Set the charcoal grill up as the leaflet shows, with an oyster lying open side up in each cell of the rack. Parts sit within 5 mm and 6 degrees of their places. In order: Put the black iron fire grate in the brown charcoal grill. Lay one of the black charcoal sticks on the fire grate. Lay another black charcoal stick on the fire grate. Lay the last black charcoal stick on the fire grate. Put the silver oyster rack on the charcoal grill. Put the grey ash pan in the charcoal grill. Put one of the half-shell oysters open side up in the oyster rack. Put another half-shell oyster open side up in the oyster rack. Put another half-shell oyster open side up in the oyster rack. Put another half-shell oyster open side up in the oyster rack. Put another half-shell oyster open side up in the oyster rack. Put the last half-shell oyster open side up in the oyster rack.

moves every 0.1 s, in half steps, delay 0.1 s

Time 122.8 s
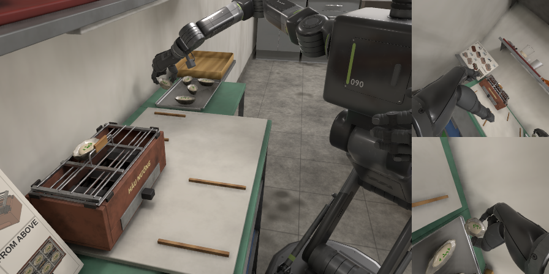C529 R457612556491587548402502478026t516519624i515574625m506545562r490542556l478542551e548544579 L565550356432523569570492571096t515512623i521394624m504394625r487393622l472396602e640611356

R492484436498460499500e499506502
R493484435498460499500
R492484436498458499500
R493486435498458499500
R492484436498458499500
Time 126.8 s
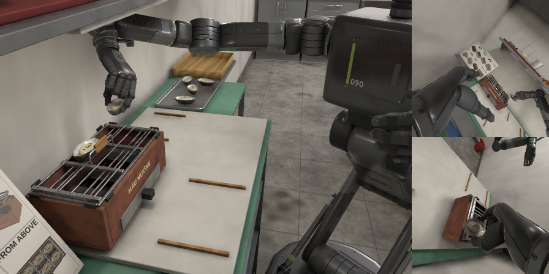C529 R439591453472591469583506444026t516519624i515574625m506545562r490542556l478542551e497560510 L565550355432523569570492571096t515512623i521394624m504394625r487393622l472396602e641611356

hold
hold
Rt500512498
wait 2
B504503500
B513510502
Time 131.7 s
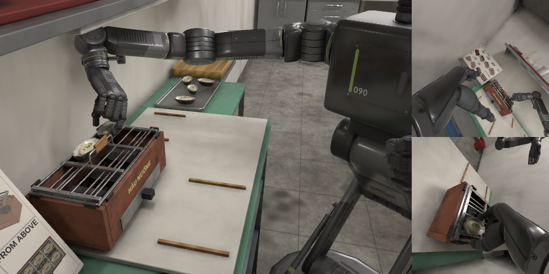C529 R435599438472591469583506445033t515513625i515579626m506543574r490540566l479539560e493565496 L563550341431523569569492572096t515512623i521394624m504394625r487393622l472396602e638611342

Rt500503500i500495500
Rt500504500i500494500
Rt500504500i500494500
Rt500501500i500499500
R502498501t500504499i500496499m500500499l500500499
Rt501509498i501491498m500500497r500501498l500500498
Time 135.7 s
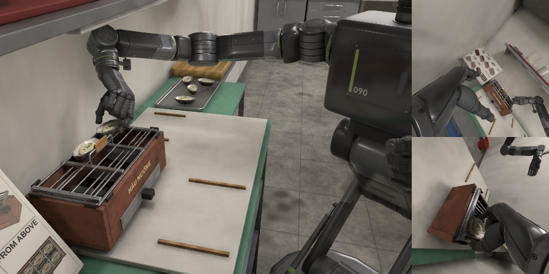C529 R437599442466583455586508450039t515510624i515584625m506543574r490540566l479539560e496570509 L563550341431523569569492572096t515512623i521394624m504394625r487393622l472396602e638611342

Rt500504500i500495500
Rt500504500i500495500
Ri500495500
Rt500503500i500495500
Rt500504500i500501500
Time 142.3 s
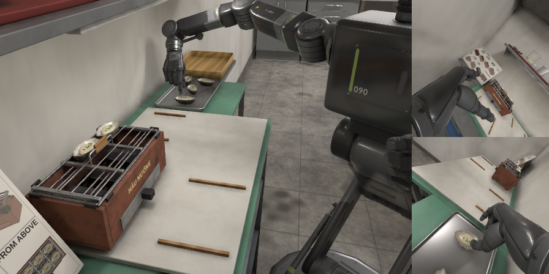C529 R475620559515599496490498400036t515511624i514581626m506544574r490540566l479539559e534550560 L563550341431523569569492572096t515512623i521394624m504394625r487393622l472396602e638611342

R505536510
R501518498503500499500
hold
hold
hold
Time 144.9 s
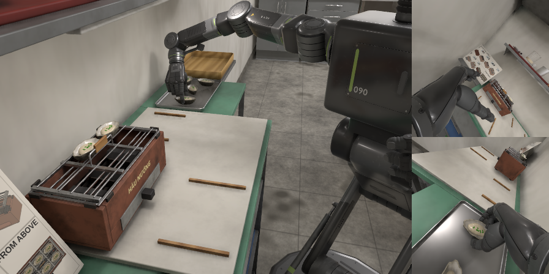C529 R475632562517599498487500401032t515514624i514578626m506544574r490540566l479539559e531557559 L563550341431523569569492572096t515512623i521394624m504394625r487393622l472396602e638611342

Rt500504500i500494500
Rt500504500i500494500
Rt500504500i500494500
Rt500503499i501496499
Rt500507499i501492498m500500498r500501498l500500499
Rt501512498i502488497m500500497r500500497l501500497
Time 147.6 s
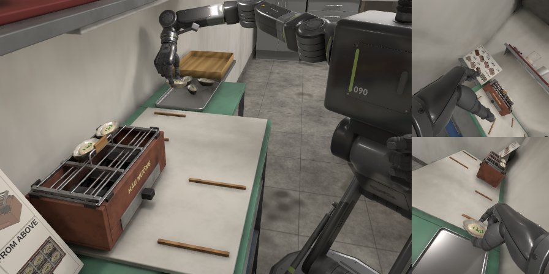C529 R467608544517598495469500405026t515518624i515572625m507545563r490542556l478542551e538550562 L563550341431523569569492572096t515512623i521394624m504394625r487393622l472396602e638611342

R454470396499532502500
R453470393499532502500
R455472394499532502500
R456472396500530500500
R455472397500530500500
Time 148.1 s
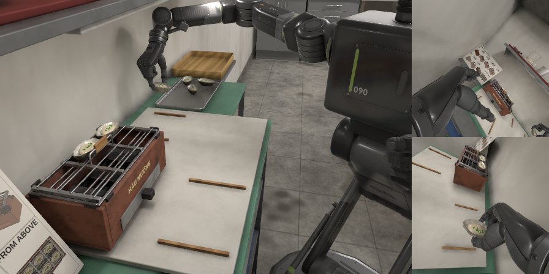C529 R456602519515599491445500416026t515518624i515572625m507545563r490542556l478542551e535549560 L563550341431523569569492572096t515512623i521394624m504394625r487393622l472396602e638611342

R454470396499532502500
R455472397499532502500t502512498r500501499
R456472396499532502500
R456472396500532500500
R456472396500532500500
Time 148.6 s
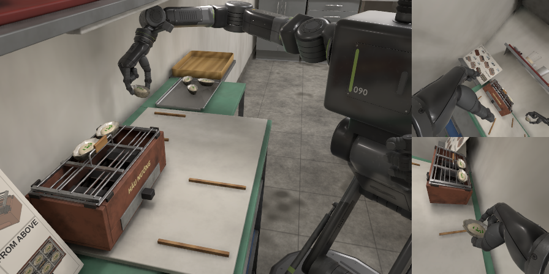C529 R445596494512598487425500434025t516518624i515572625m507545563r490543556l478542550e524554554 L563550341431523569569492572096t515512623i521394624m504394625r487393622l472396602e638611342

R456474396500532500500
R457480394499532502500e438534429
R461484391499532502500
R465488389501532503500
R472494389502532501500
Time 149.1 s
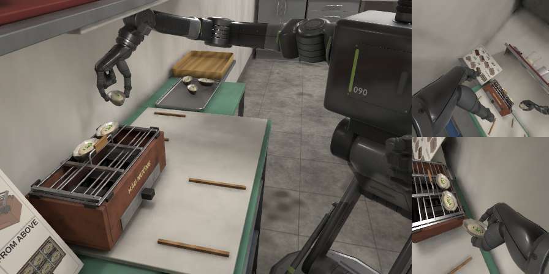C529 R434591468508598484410500456025t516518624i515572625m507545563r490543555l478542550e508564537 L563550341431523569569492572096t515512623i521394624m504394625r487393622l472396602e638611342

R475498388502532501500
R481498387500532500500
R484498385500532500500
R490496386500532500500
R493498385501532503500
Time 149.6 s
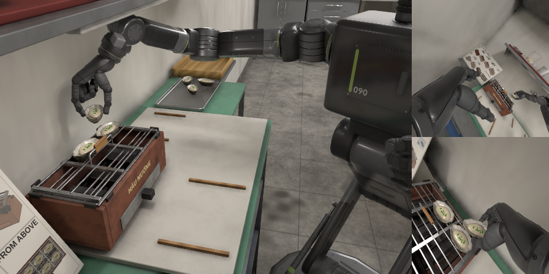C529 R427590440504598483402501481025t516518624i515572625m507545563r490543555l478542550e496568512 L562550341431523569569492572096t515512623i521394624m504394625r487393622l472396602e638611342

R496496385501532503500e485486380
R499498384502532501500
R496496385500532500500
R497498387499530502500
R495500394499528502500
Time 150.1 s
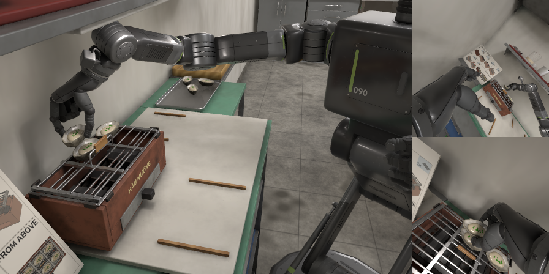C529 R425590411499599483400501509025t516518624i515572625m507545563r490543555l478542550e494565481 L563550340431523569569492572096t515512623i521394624m504394625r487393622l472396602e638611342

R497506406501526503500
R499520441502518501500
R502536473
R500542500
R500536504t500509499i501491499
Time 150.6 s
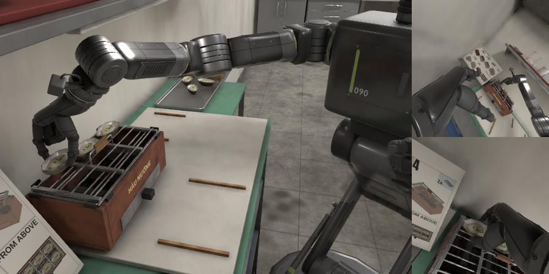C529 R424594392496599484404500526025t516518624i515572625m507545563r490543555l478542550e501560454 L563551340431523569569492572096t515512623i521394624m504394625r487393622l472396602e638611342

R500520504t500504500i500496500
Rt500499500i500501500
Rt500499500
Rt500498500i500502500
Rt500498500i500502500
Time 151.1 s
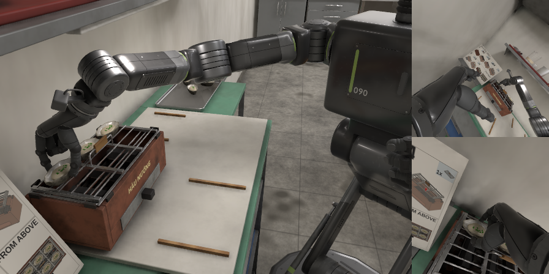C529 R424599392496599484403500526028t516516624i515574626m507545563r490543555l478542550e501563455 L563550340431523569569492572096t515512623i521394624m504394625r487393622l472396602e638611342

Rt500495500i500506500m500500501r500500501l500500501
Rt500495500i500507500m500499506r500498504l500498504
R501498503t499497500m500498507r500497505l501497504
Rm500499507r500498506l500499504
Rm500500506l500500502
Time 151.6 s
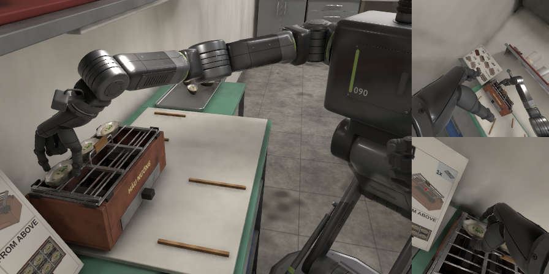C529 R424599392496599484403500526036t516511624i515581626m507543568r490541559l478540554e501563455 L563550340431523569569492572096t515512623i521394624m504394625r487393622l472396602e638611342

Rl500500502
Rr500500502
Rm500500501r500500502l501500502
Rr500500502
Rr500500502l500500502
Rl500500502
hold
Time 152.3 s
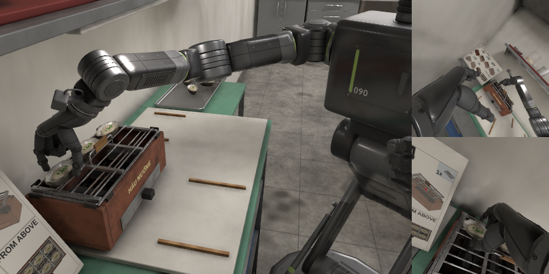C529 R424599392496599484403500526036t515511624i515582626m507543574r490540566l478539559e501563455 L563550340431523569569492572096t515512623i521394624m504394625r487393622l472396602e638611342

R503498507
hold
hold
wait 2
R502496504t500497501i501504501m499500506
Rt500490501i504512501m499504523
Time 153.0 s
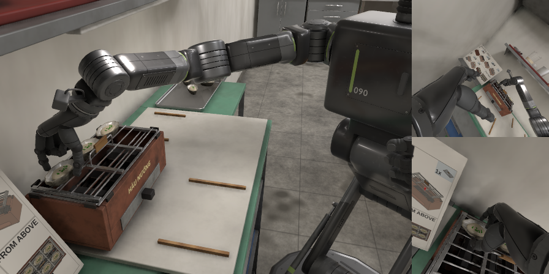C529 R424600393496599484403500526036t515511624i515582626m507543574r490540566l478540559e501563455 L563550340431523569569492572096t515512623i521394624m504394625r487393622l472396602e638611342

Rt500482500i506518500m498527544
Rt500481498i506516498m500552544
Rt500486497i506512497m501558526
Rm501542509
Rm501518499
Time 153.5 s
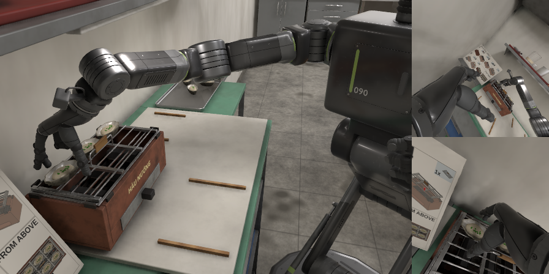C529 R424599393496599484403500526095t515489623i523601626m506597626r490540566l478540559e500563456 L563550340431523569569492572096t515512623i521394624m504394625r487393622l472396602e638611342

hold
Rm501501500
hold
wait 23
Ri500504499
hold
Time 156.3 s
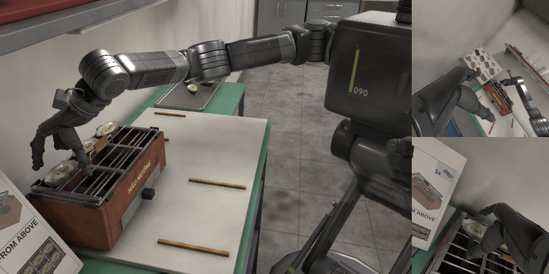C529 R424599393496599484403500526096t515487623i524602625m506606625r490540566l478540559e500564456 L563550340431523569569492572096t515512623i521394624m504394625r487393622l472396602e638611342

hold
R505476508500498500500
R508456517500494500500t500508502i500495501m500497500
R522456540502484501500i500493501m500495500e474498573
R537476563503474499500m500495500
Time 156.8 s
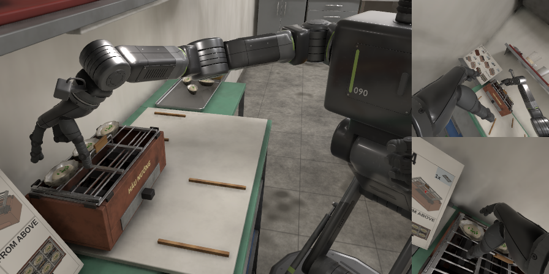C529 R425594395496599484403500523096t515491624i524602625m506605625r490540566l478540559e499562458 L563550340431523569569492572096t515512623i521394624m504394625r487393622l472396602e638611342

R546490582506468499500i500497500m500495500
R553490594506464499500t500505501m500498501
R557490598507460500500t500501500m500498500
R560488601507458500500
R559488598507458500500e512500629
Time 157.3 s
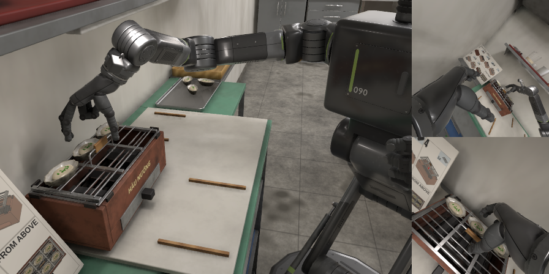C529 R437591415499599488400498495086t515497625i524598625m506599625r490540566l478540559e493568489 L563550341431523569569492572096t515512623i521394624m504394625r487393622l472396602e638611342

R559490598507458497500t500499500
R554494599507458497500
R550498601507458500500
R542502603506458501500
R537508603506458501500
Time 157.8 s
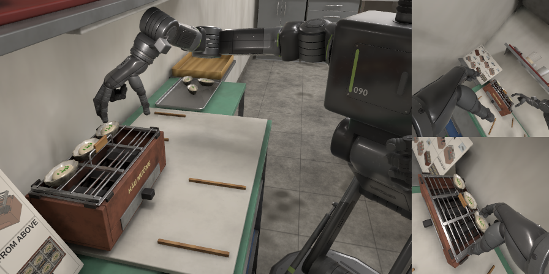C529 R450590440501600494408499460088t515496625i524598625m506599625r490540566l478540559e499567519 L563550341431523569569492572096t515512623i521394624m504394625r487393622l472396602e638611342

R531514606506458501500
R525518607506458501500
R521520607503460502500
R517524609502460504500
R514528610501460506500
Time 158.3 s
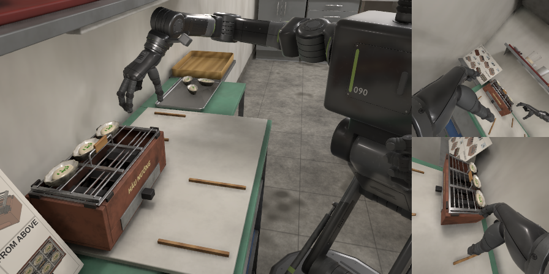C529 R456594466500600499427499431088t515496625i524598625m506599625r490540566l478540559e515561545 L563550341431523569569492572096t515512623i521394624m504394625r487393622l472396602e638611342

R512530611503458507500
R511530608503458507500e563470543
R510530610503458507500
R509530607500460507500
R510530610503458507500
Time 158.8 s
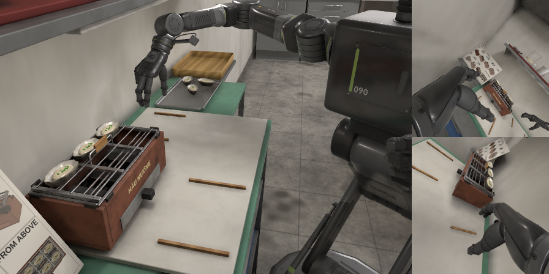C529 R458602493495600500455497411088t515496625i524598625m506599625r490540566l478540559e532551559 L563550341431523569569492572096t515512623i521394624m504394625r487393622l472396602e638611342

R511530608503458507500
R511532608503458507500
R509532607503458507500
R511532608503458507500
R511530608503458507500
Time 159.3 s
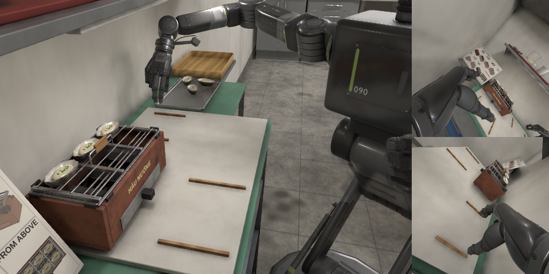C529 R460610521489599498489497401088t515496625i524598625m506599625r490540566l478540559e538551563 L563550341431523569569492572096t515512623i521394624m504394625r487393622l472396602e638611342

R509530607503458507500
R508530606503460507500
R509530604503460507500
R507524587504466505500
R505518564502474504500
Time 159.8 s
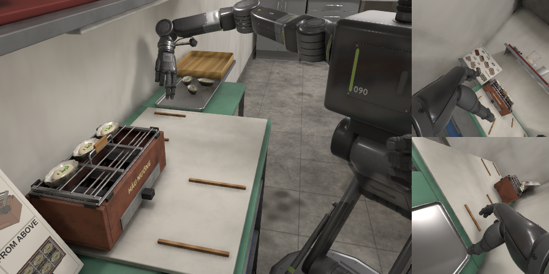C529 R462618547484599494523498403088t515496625i524598625m506599625r490540566l478540559e534554561 L563550341431523569569492572096t515512623i521394624m504394625r487393622l472396602e638611342

R503510537503484502500
R502504515
hold
hold
hold
hold
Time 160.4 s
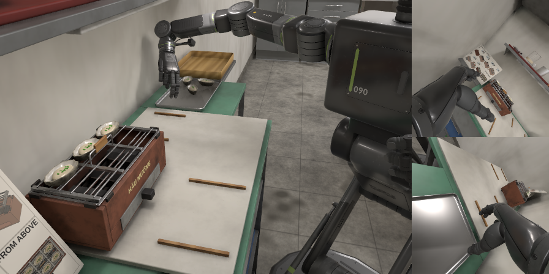C529 R463620554484598494532500405088t515496625i524598625m506599625r490540566l478540559e530556558 L563550341431523569569492572096t515512623i521394624m504394625r487393622l472396602e638611342

hold
hold
R500498496
R499498494
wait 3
B498498497
B491492484
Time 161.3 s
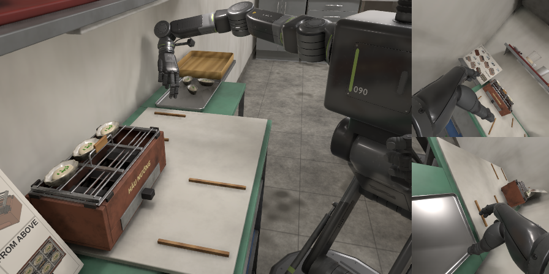C529 R463620554484598494532500405088t515496625i524598625m506599625r490540566l478540559e530556558 L563550341431523569569492572096t515512623i521394624m504394625r487393622l472396602e638611342

B480483467
B472477454
B472477454
R504500505 B478481463
B489491482
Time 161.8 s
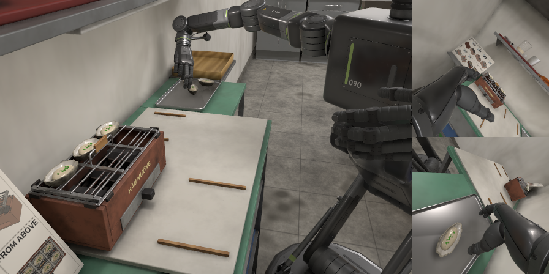C529 R478621584483598496521500402088t515496625i524598625m506599625r490540566l478540559e545556580 L553550361439523576577493564096t515512623i521394624m504394625r487393622l472396602e628611353

hold
hold
hold
hold
hold
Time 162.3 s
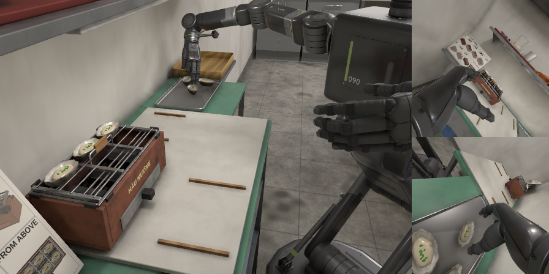C529 R482620589483598497518501402088t515496625i524598625m506599625r490540566l478540559e550556586 L551551364442522578579492561096t515512623i521394624m504394625r487393622l472396602e626611356

hold
hold
hold
hold
hold
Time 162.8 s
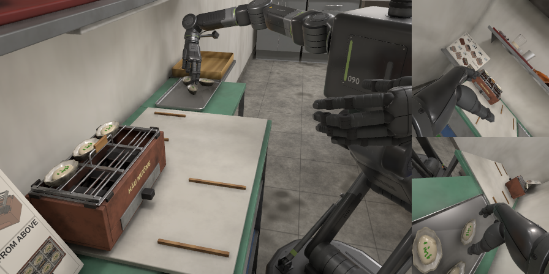C529 R483620591483598497518500402088t515496625i524598625m506599625r490540566l478540559e550556586 L551550366442523578579492561096t515512623i521394624m504394625r487393622l472396602e626611356

R499514497
R498530496500498500500
R498540496
R498540496
R499534497
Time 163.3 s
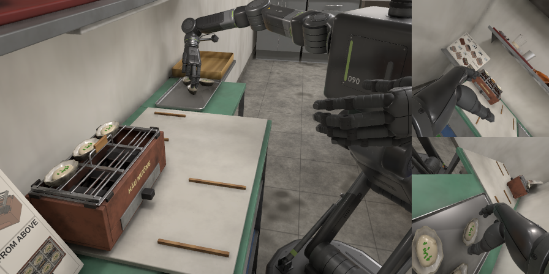C529 R482626591483598497519500402088t515496625i524598625m506599625r490540566l478540559e547557584 L551550366442523578579492561096t515512623i521394624m504394625r487393622l472396602e626611356

R499526497
R501512498
hold
R501498498
Rt500502500i500497500m500497500
Rt500504500i500495500m500495500
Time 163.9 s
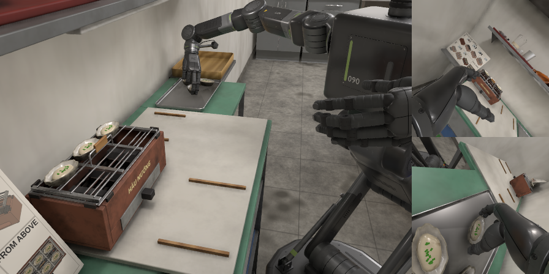C529 R482631591483598497519500402088t515496625i524598625m506599625r490540566l478540559e546558584 L551550366442523578579492561096t515512623i521394624m504394625r487393622l472396602e626611356

Ri500495500m500495500
Rt500503500i500495500m500495500
Rt500501500i500495500m500495500
Rt500499500i500501500m500495500
Rt500504500i500499500m500499500
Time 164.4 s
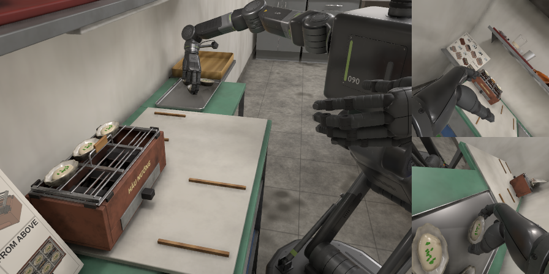C529 R482631591483598497519500402078t515498624i524591625m506592625r490540566l478540559e546558584 L551550366442523578579492561096t515512623i521394624m504394625r487393622l472396602e626611356

Rt500510501i500497500m500499500r500500498l501500498
R499494497t500515501i500494500m500497500r500500497
R499484497t500512501m500495500l501500497
R501470498t500512501i499493501m500493500r500500497
R501454498r500500497l500500498
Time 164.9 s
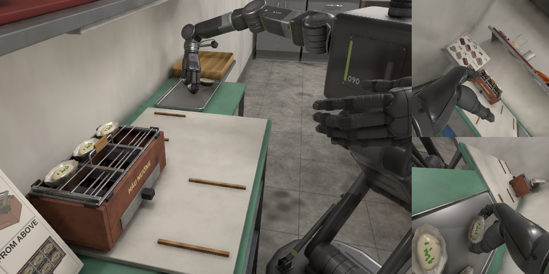C529 R482630591483598497519500402076t515501625i524592625m506592625r490540563l479540557e546558584 L551550366442523578579492561096t515512623i521394624m504394625r487393622l472396602e626611356

R502444497i499492501r500500497l500500498
R502448497r500500497l500500498
R501460498
R501476498t501512500r500501497l500501498
R499490497
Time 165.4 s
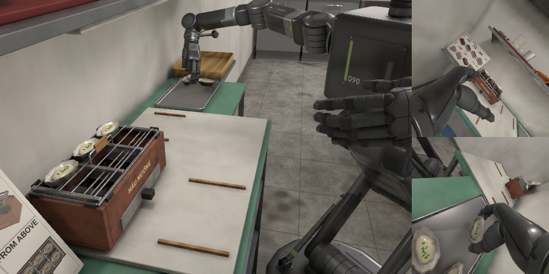C529 R482619591483598497519500402075t515501625i524591626m506591625r490540559l479540554e550556585 L551550366442523578579492561096t515512623i521394624m504394625r487393622l472396602e626611356

hold
Rt501511501r499501499l500501498
hold
hold
R495492474500502500500i498493500m501496500r500502499
R490486447500504500500
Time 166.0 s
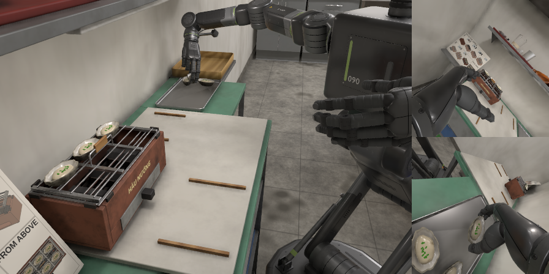C529 R482619590483598497519500402075t515501625i524591626m506590625r490541557l478542551e550556585 L551550366442523578579492561096t515512623i521394624m504394625r487393622l472396602e626611356

R484480415500506500500
R482476395500506500500
R481474382500508500500
R479474381500508500500
R478474380500508500500
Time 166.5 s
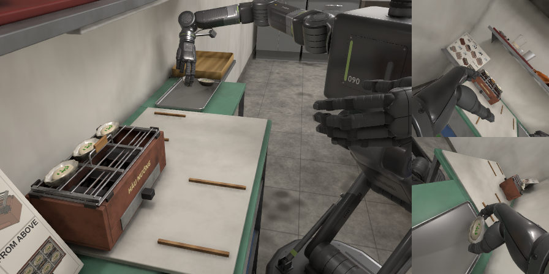C529 R478614568483599498513500401075t515501625i524591625m506591626r490543556l478542551e554554587 L551550366442523578579492561096t515512623i521394624m504394625r487393622l472396602e626611356

R478476380499508502500
R479474381499508502500
R479474381499508502500
R478474380498508499500
R479474381498508499500
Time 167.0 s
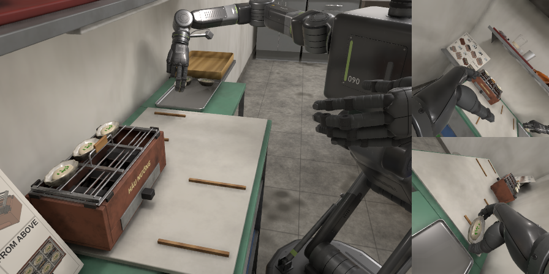C529 R473608539482598499506501400075t515501625i524591625m506591626r490543556l478542551e550555585 L551550366442523578579492561096t515512623i521394624m504394625r487393622l472396602e626611356

R479474381500508500500
R479474381499508502500
R478474380499508502500
R479476381499508502500
R479476381500508500500t499512500m501495499
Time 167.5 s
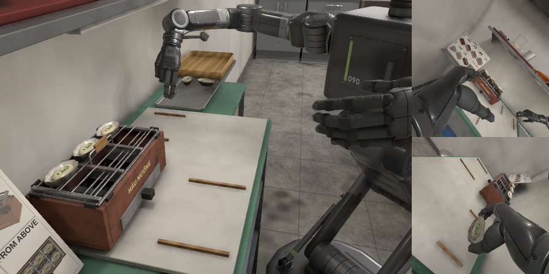C529 R467603510483599500500500400075t515501625i524591625m506591626r490543556l478542551e537559578 L551550366442523578579492561096t515512623i521394624m504394625r487393622l472396602e626611356

R479476381500508500500
R479474381499508502500e436508437
R480476380499508502500
R481476382499508502500
R479478381500508500500
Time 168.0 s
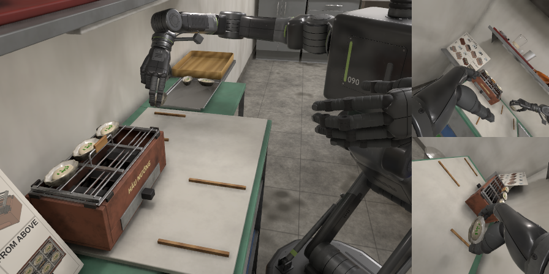C529 R462598481483599501493500400075t514501624i524591625m506591625r490543556l478542551e521562563 L551550366442523578579492561096t515512623i521394624m504394625r487393622l472396602e625611356

R479476381499508502500t501512501
R481478382501508503500
R481478382501508503500
R481478382500508500500
R481480382500508500500e470482392
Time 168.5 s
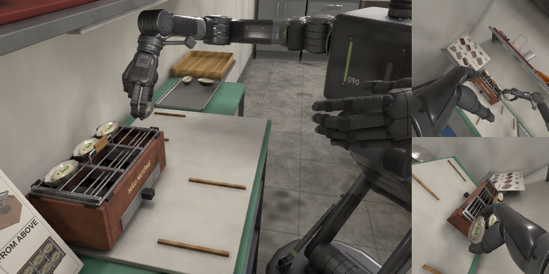C529 R456593451483599503486501401075t514501624i524591625m506591625r490543556l478542551e508562540 L550550365442523578579492561096t515512623i521394624m504394625r487393622l472396602e625611355

R480482384499508502500e477478389
R480486384499508502500
R480492384499508502500
R482496385499508502500
R481504397501506503500
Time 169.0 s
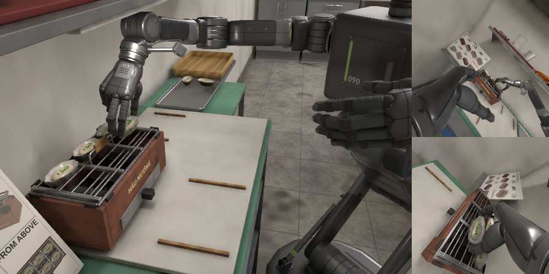C529 R451590422484599504479500402075t514501624i524591625m506591625r490543556l478542551e503558511 L551550365442523578579492561096t515512623i521394624m504394625r487393622l472396602e626611356

R487522433499504502500t502512501
R495538471
R498542499
R500536504499500502500t501509501i499495500m501497500
R500520504t500503500i500498500m500499500
